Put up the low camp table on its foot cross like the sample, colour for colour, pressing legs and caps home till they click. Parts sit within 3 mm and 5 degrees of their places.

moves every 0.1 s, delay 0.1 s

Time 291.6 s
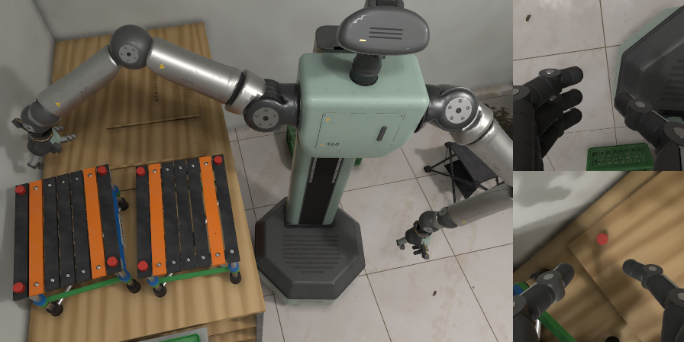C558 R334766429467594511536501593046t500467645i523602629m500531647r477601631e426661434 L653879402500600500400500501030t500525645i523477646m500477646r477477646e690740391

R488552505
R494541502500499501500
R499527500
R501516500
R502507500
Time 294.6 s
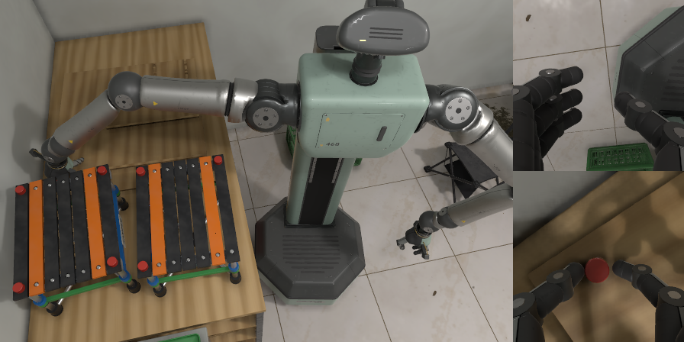C558 R330799430466593511533501595021t500479645i523602629m500518647r477598633e419686429 L653879402500600500400500501030t500525645i523477646m500477646r477477646e690740391

R501500501t500526487i500494505m500463477r500497502
Rt500524488i500494505m500466480r500495504
Rt500525489i500494505m500466481r500495504
R501500501t500525488i500494505m500464479r500497502
Rt500526487i500493505m500463478
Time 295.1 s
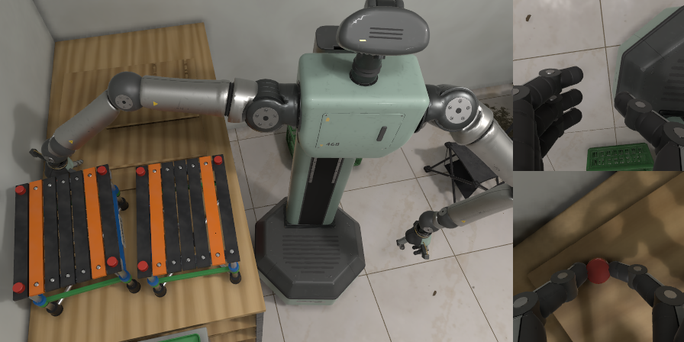C558 R330799430466593511533501595017t500482644i523595635m500516645r477591638e419686429 L653879402500600500400500501030t500525645i523477646m500477646r477477646e690740391

Rt500527486i500493504m500461476r500498501
Rt500530484i500494504m500457472r500497502
Rt500533481i500494504m500453467r500496502
R502493501t500534480i500493504m500453465r500496502
R502481501i500496502
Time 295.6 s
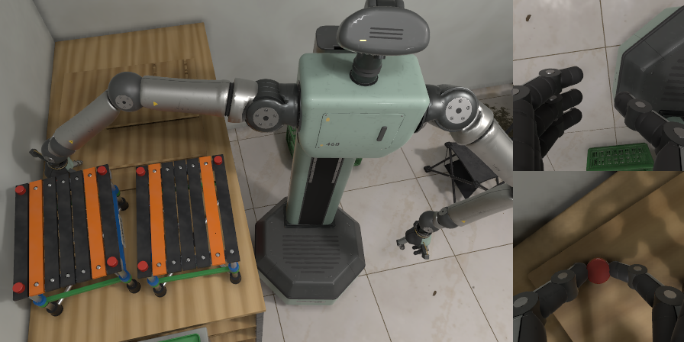C558 R330799430466593511533501595016t500482643i523586642m500516645r477588640e419685430 L653879402500600500400500501030t500525645i523477646m500477646r477477646e690740391

R501464501499501500500r500496502
R502448501i500499500r500495503
R507438500499504499500i500498501e511459511
R514438498497509498500e513459510
R520442496496513497500i500497501e516460508
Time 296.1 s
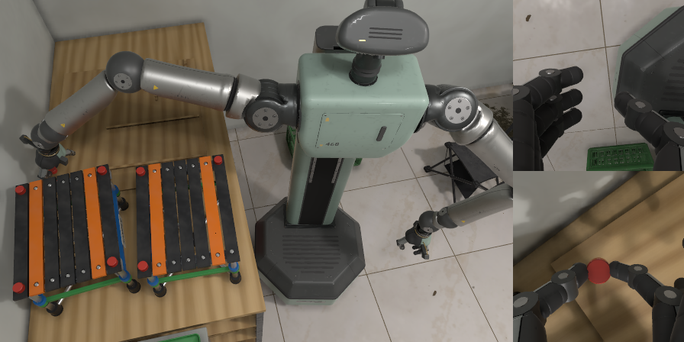C558 R332775430467594511537502593016t500482643i523581644m500516645r477582644e424666434 L653880402500600500400500501030t500525645i523477646m500477646r477477646e690741391

R526443494496516497500
R533449490495518496500
R539452487495520496500
R545458484496522495500
R549464482496523495500
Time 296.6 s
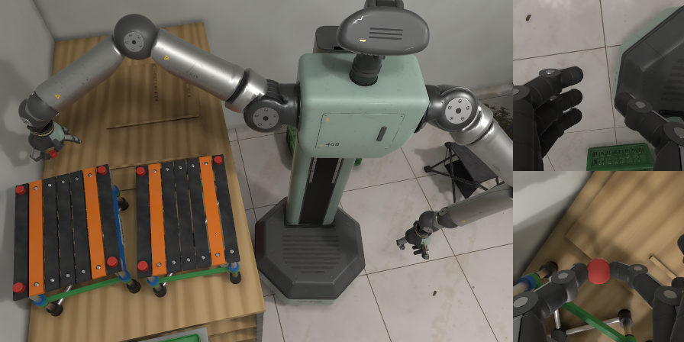C558 R349747424476596513565506576016t500482643i523578645m500516645r477581644e435645438 L653879402500600500400500501030t500525645i523477646m500477646r477477646e690740391

R550471480497523496500
R553475477497524496500
R555481476498524495500
R556484475498524495500
R556488474499524496500
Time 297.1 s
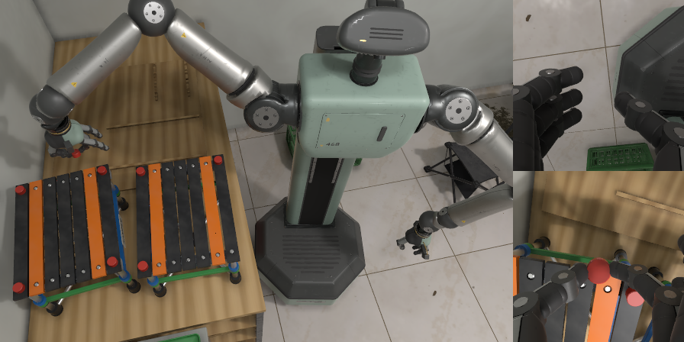C558 R377733412490598516591502541016t500482643i523578645m500516645r477581644e445635441 L654879402500600500400500501030t500525645i523477646m500477646r477477646e690740391

R555490473499523496500
R555493472500523496500
R555495472500523496500
R555498471501522496500
R556499470501522496500e500498490
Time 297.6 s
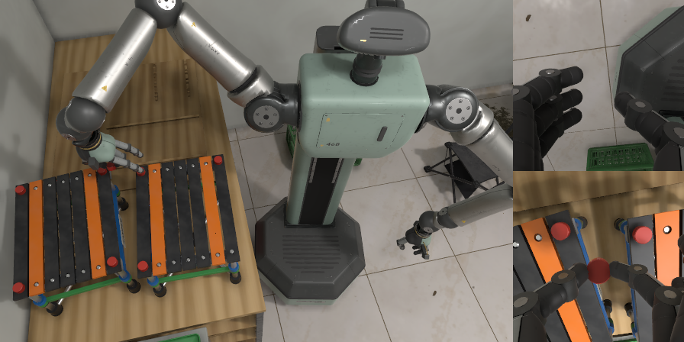C558 R406728397503598518600497500016t500482643i523578645m500516645r477581644e446633442 L654880402500600500400500501030t500525645i523477646m500477646r477477646e690740391

R554500470502521496500e500497487
R554501469503521496500e493503487
R555503468503521497500e490506485
R554504468503521497500e494503482
R552505468503520497500e492505479
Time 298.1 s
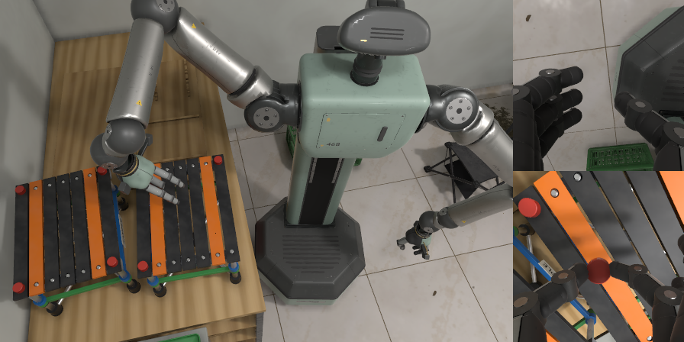C558 R436728380515597521592494462016t500482643i523578645m500516645r477581644e445633434 L654880402500600500400500501030t500525645i523477646m500477646r477477646e690740391

R552505467504520497500e486512477
R552506467504520496500e484517473
R552507466504519496500
R551508465504517497500
R551510463504515498500
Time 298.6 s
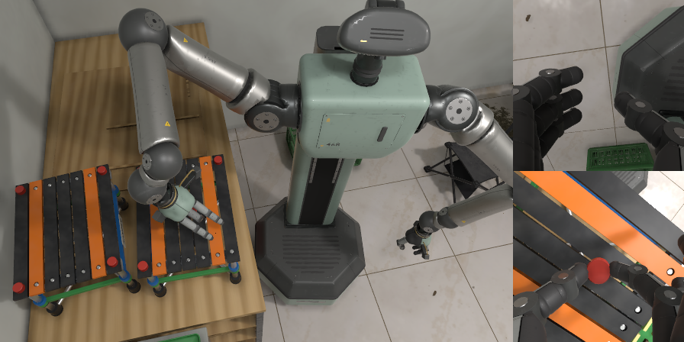C558 R464731363527594523573496432016t500482643i523578645m500516645r477581644e439640418 L654880402500600500400500501030t500525645i523477646m500477646r477477646e690740391

R544510466502511498500
R535510470500506498500
R525509477
R516507485
R508504492
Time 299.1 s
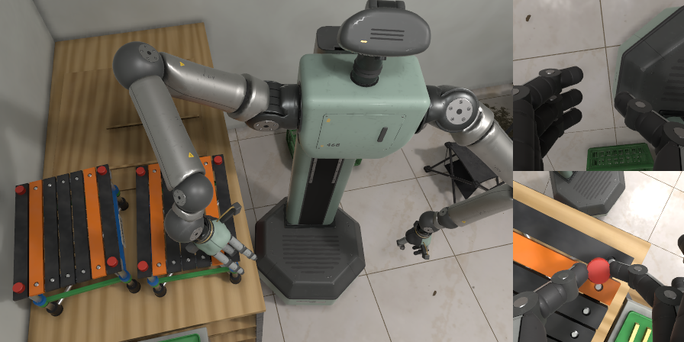C558 R482736347531592523564498423016t500482643i523578645m500516645r477581644e440643402 L654880402500600500400500502030t500525645i523477646m500477646r477477646e690740391

hold
hold
hold
hold
hold
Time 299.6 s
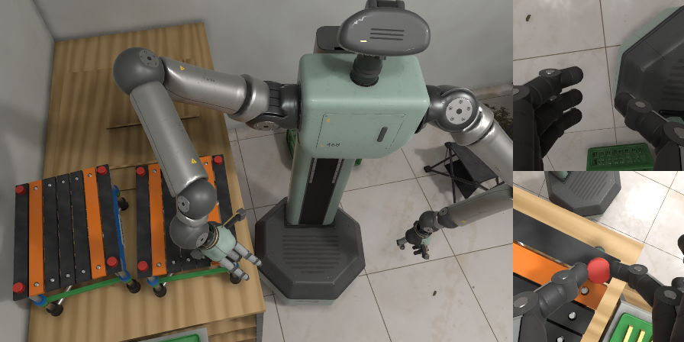C558 R484737346531592522563497423016t500482643i523578645m500516645r477581644e440643401 L654880402500600500400500501030t500525645i523477646m500477646r477477646e690740391

R499500501
hold
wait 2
R499505502501500501500
R499510502502500501500
R499510501
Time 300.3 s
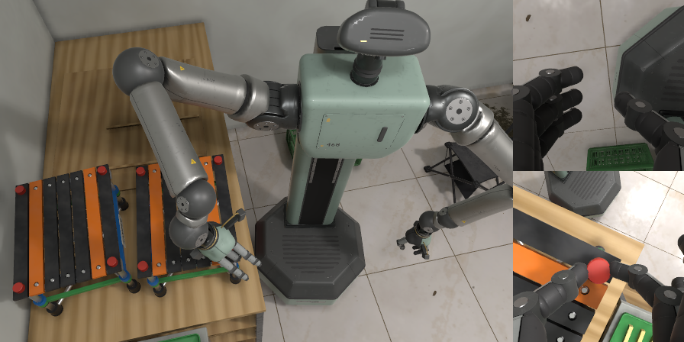C558 R483738346531592523563498423016t500482643i523578645m500516645r477581644e440644400 L654880402500600500400500501030t500525645i523477646m500477646r477477646e690740391

R500507501
R500505502
R500505502
R500507501
R500507501
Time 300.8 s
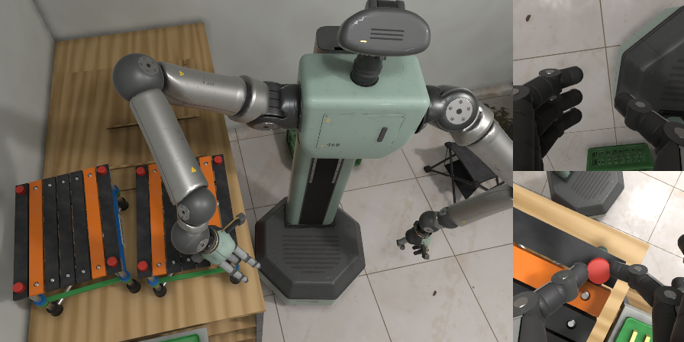C558 R483742346531592524563499423016t500482643i523578645m500516645r477581644e440645398 L654880402500600500400500501030t500525645i523477646m500477646r477477646e690740391

R500505501
R500501501
hold
hold
R500499501t500526487i500499500m500461477
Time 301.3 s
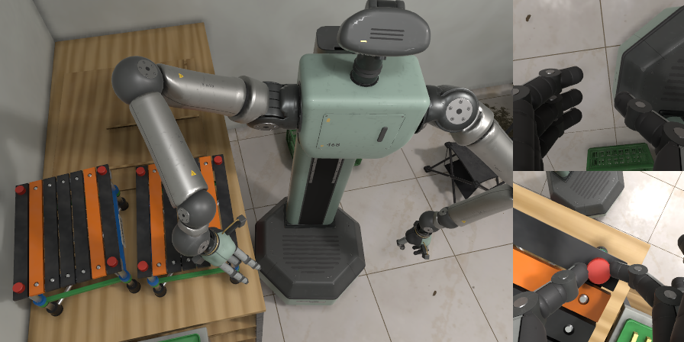C558 R483744346531592524563499423016t500482643i523578645m500516645r477581644e439646398 L654880402500600500400500501030t500525645i523477646m500477646r477477646e690740391

R500498501t500509497i500499500m500485495
Rt500499500i500501500m500500501
Ri500501500m500500499
Rt500499500m500500499
Rt500499500
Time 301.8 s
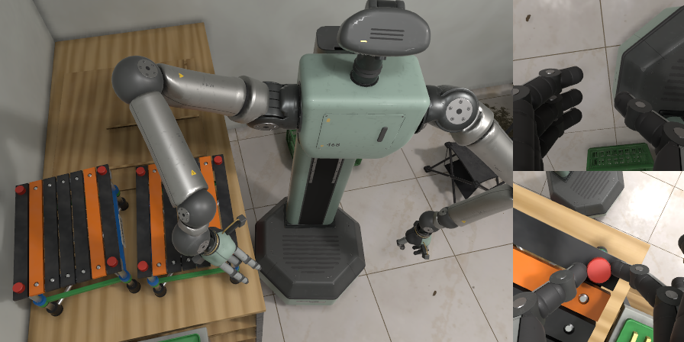C558 R483744346531592524563499423021t500480644i523579645m500519646r477581644e439646398 L654880402500600500400500501030t500525645i523477646m500477646r477477646e690740391

Rt500497500m500501500
R500499501t500497500m500502500
R500494501t500497499m500503499
R500489501t500498500i500505497m500503500r500505497
R500487502t500498501i500514492r500512493
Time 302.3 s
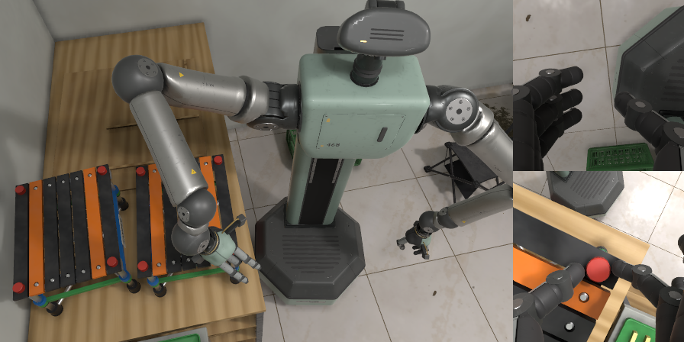C558 R483742346531592524563499423027t500477643i523579644m500521645r477581644e440645399 L654880402500600500400500501030t500525645i523477646m500477646r477477646e690740391

R502487500t500498501i500516490m500502501r500513492
R510492490t500498501i500516490m500502501r500512492
R517498482i500512491r500508494
R513504485r500508494
R505507495i500504496m500501500r500507494
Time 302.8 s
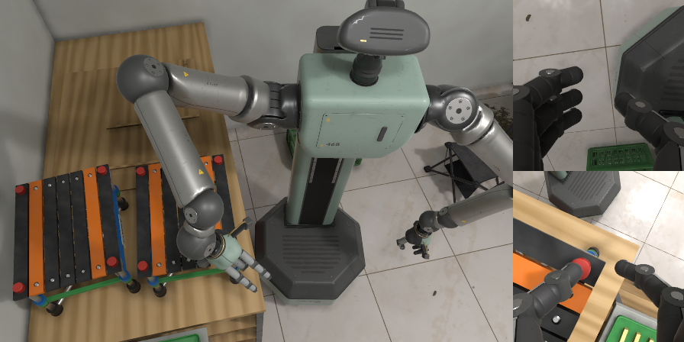C558 R488739340530592524563499423031t500475644i523600631m500524647r477597634e444643393 L654880402500600500400500501030t500525645i523477646m500477646r477477646e690740391

R500508501i500503498
R499508503r500503497
R499511502t500498501r500503497
R499512501
R499512501t500495502
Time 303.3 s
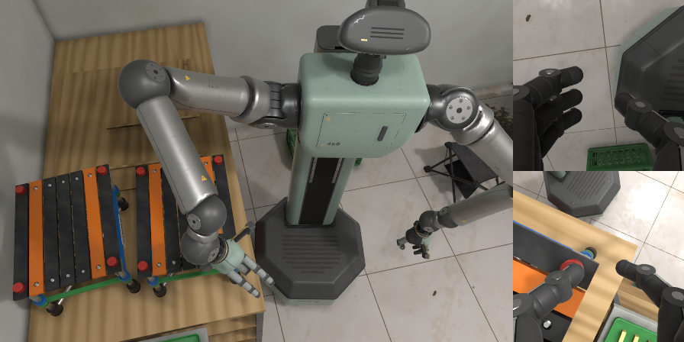C558 R488741340530592524563500423030t500477643i523603629m500524647r477600631e444643392 L654880402500600499400500502030t500525645i523477646m500477646r477477646e690740391

Rt500495503r500504497
hold
Rt500495504r500502498
R498509502t500491504m500503500
R499496503499500500500t500486504m500506500
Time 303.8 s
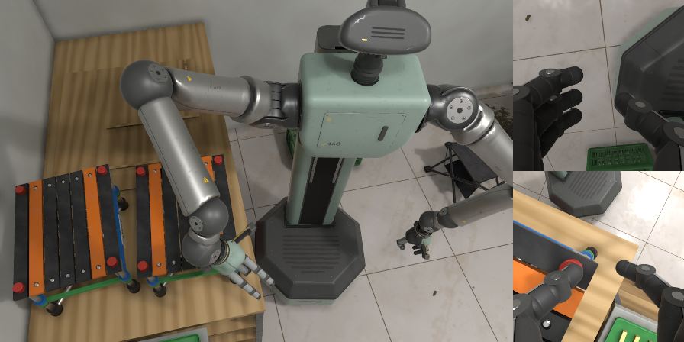C558 R488741340529592525563501423031t500476644i523603629m500525647r477603629e445643391 L654880402500600500400500501030t500525645i523477646m500477646r477477646e690741391

R501480505t500481503m500510500
R503463513t500482501m500511500
R505454524t500489499m500512500
R507458535500500500500m500510500
R508467541m500507500
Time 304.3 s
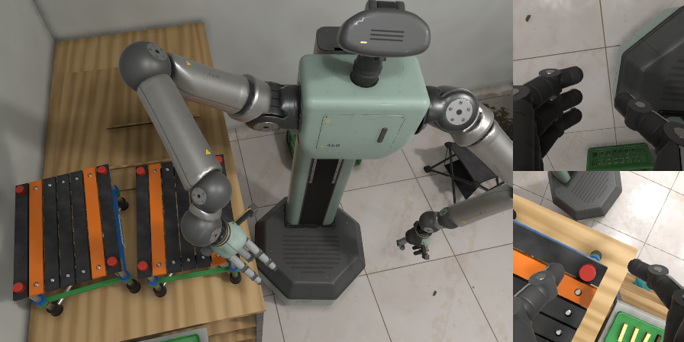C558 R490724349529593524563500423066t500456646i523603629m500539647r477602629e444637404 L654879402500600500400500501030t500525645i523477646m500477646r477477646e690740391

R509474546t500499499
R509481547
R508487542
R506492533
R504495523e491510512
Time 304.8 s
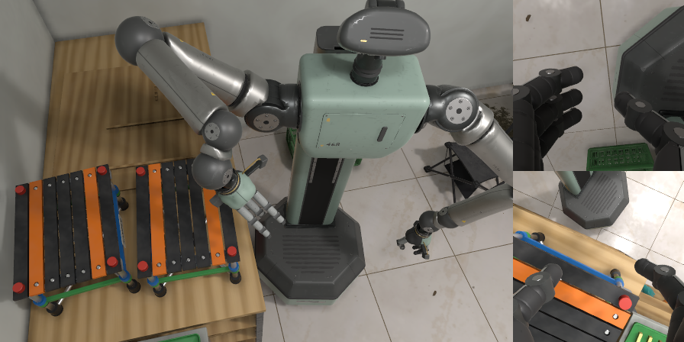C558 R495714371528593524564500423070t500455645i523603629m500543647r477602629e437641423 L654879402500600500400500501030t500525645i523477646m500477646r477477646e690740391

R503497514
hold
hold
R500500501
R500500502
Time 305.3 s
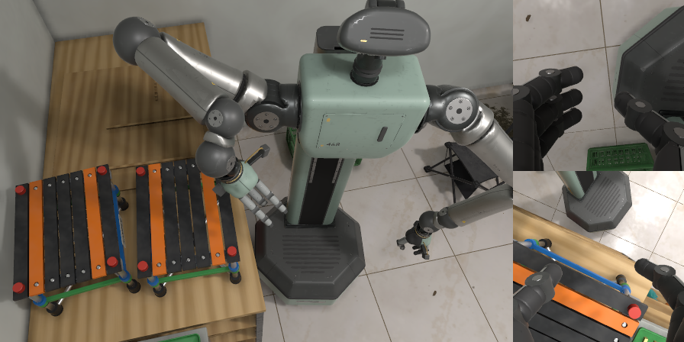C558 R496714374528593525564501423070t500455645i523603629m500543647r477602629e436643425 L654880402500600500400500501030t500525645i523477646m500477646r477477646e690740391

hold
hold
hold
hold
hold
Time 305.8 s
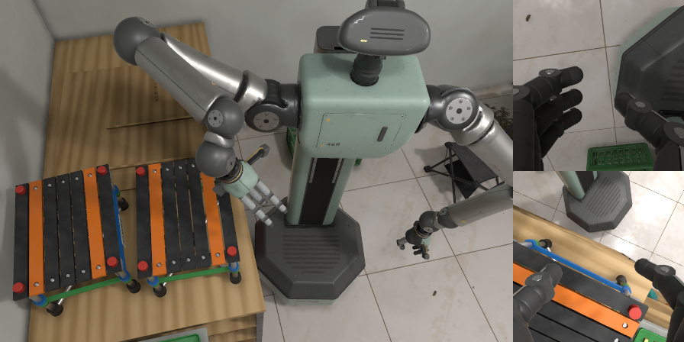C558 R496714375529593525564501423070t500455645i523603629m500543647r477602629e435643425 L654880402500600500400500501030t500525645i523477646m500477646r477477646e690740391

hold
hold
hold
hold
hold
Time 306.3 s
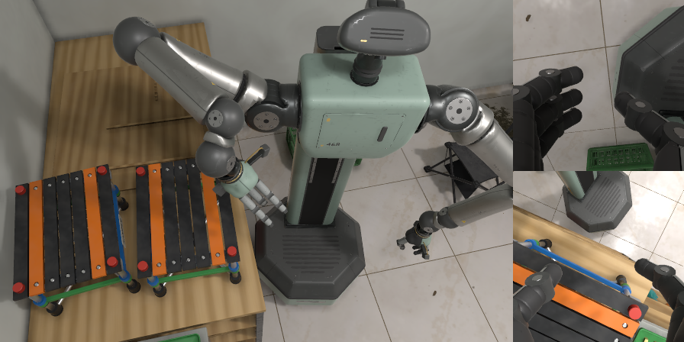C558 R496714375528593525564501423070t500455645i523603629m500543647r477602629e435643425 L654880402500600500400500501030t500525645i523477646m500477646r477477646e690740391

done
